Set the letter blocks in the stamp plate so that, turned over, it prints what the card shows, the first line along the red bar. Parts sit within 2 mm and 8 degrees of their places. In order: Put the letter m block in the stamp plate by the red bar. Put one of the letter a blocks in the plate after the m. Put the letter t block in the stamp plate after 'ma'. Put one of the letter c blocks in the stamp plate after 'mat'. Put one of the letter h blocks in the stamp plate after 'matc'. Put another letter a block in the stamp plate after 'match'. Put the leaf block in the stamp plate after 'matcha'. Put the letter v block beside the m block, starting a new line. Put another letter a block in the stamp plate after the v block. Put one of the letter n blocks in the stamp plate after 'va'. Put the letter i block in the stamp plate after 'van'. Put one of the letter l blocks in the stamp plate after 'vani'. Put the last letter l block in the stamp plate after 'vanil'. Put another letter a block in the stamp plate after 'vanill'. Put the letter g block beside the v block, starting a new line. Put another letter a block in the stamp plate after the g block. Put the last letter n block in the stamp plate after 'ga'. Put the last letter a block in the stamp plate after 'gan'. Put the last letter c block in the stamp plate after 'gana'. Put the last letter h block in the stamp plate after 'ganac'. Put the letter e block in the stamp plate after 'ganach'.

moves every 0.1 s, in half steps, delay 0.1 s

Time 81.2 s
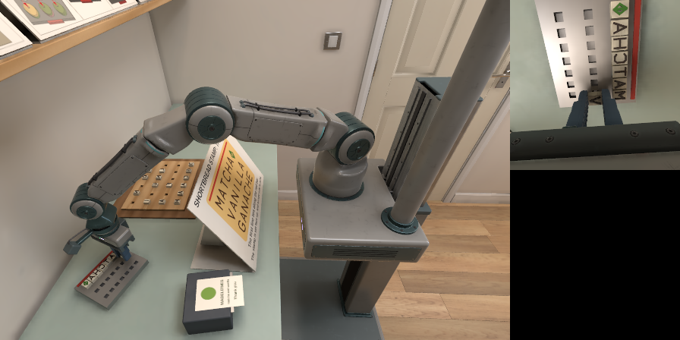C539 R398670361499600501409499541019e472567377

R500510500
hold
hold
R500504500500502500514
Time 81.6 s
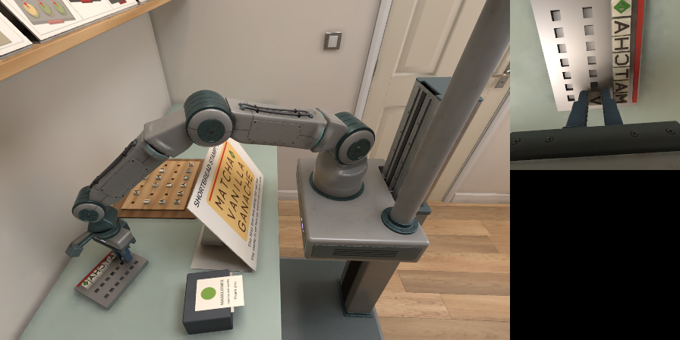C539 R398671361499600501409499541019e472567377

R500504500500502500507
hold
hold
R500490502
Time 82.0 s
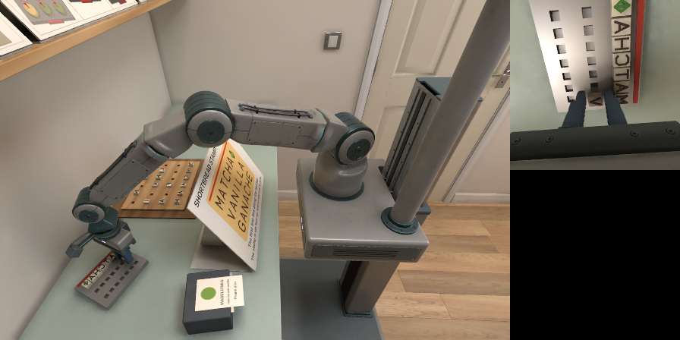C539 R398672361499600501409499542026e472568377

R500478502
R499470516500498500500
R496470540502496502500
R492476569504492502500e500476540
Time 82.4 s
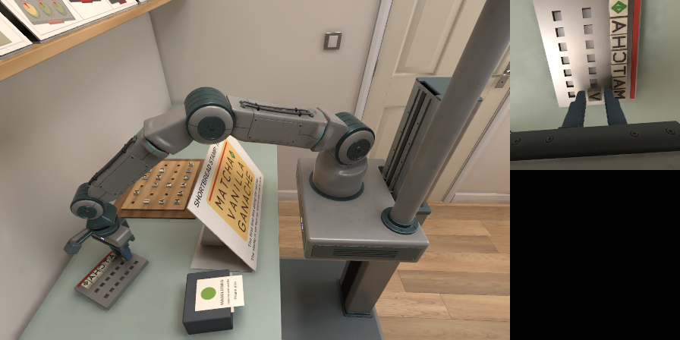C539 R397667363499600501409499541026e473563379

R489480591504490500500
R486484609506490500500
R486488621506488502500
R487492627506488502500
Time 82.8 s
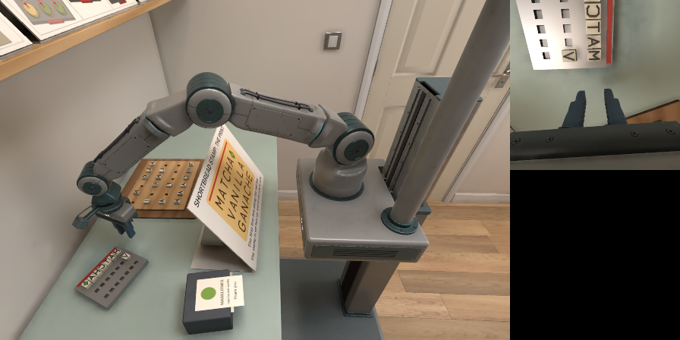C539 R395663384498600505406497534026e472560391

R485494629506490502500
R485496629506490502500
R485498629506488504500
R485500629506488504500
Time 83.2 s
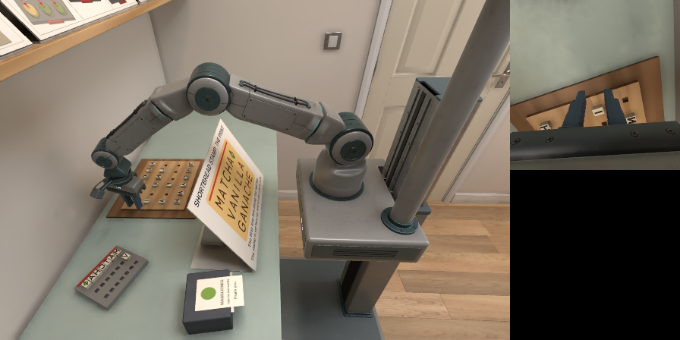C539 R392662412496600509404494526026e471560404

R485500629506488504500
R483502629506490504500
R483504629506490502500
R484506625506488502500
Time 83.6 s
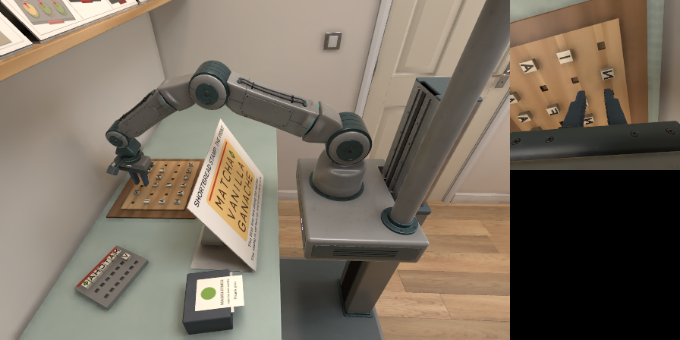C539 R389662440493599513402491517026e470566418

R484508619506488504500
R487510605506490506500
R489512589506490504500
R489514567506490504500
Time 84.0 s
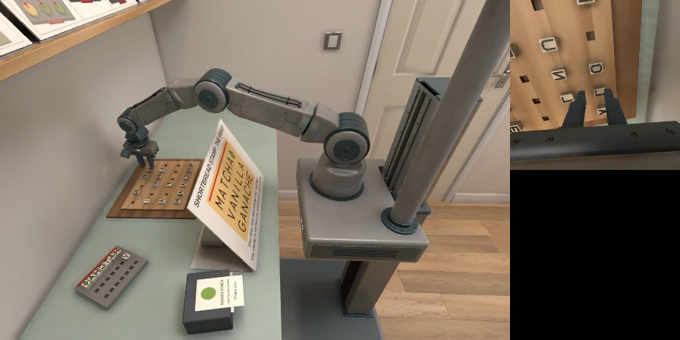C539 R386664464490598516401488508026e469576430

R494518544
R497514526502496502500
hold
hold
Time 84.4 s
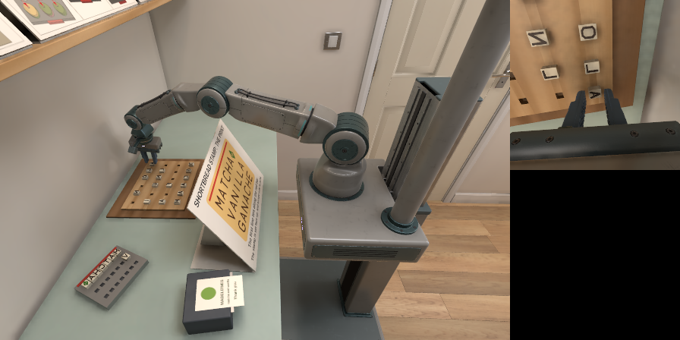C539 R385667473488598518401487503026e469580433

hold
hold
R500510500
R498518500502500500500
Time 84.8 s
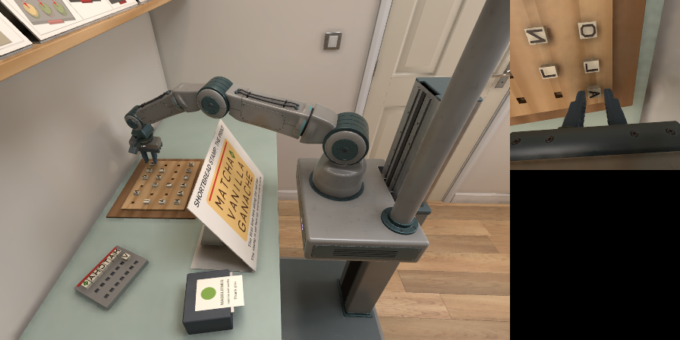C539 R385667473488598518401487503026e469581433

R498520500
R500514500
R502510500
hold
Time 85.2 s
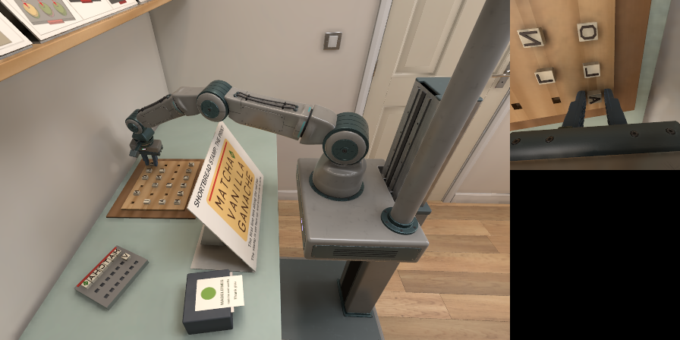C539 R384671473488597519401487503026e469583433

hold
R500500500500500500486
hold
hold
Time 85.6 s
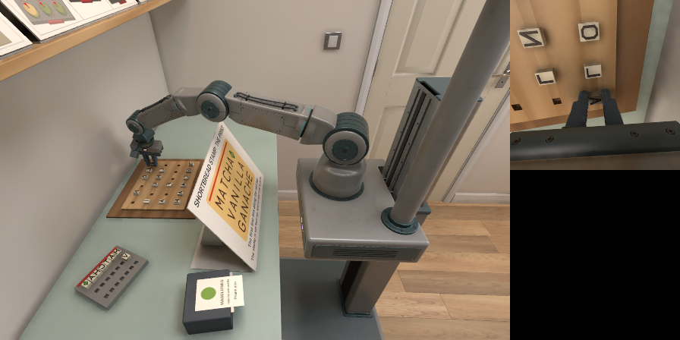C539 R385671473488597519401487503019e469583433

hold
R500500500
R500488500500500500490
R500474496
R501464476500502500500
